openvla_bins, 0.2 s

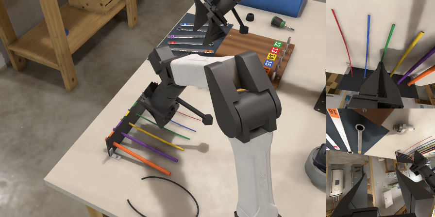R 120 -229 1104, -75 60 28, 34 70 -62, 75. L -3 47 997, -38 48 79, -44 66 -61, 3. Camera 780, -2 -68 -73

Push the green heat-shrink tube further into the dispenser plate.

128 128 128 128 128 128 255 128 128 128 128 128 128 48
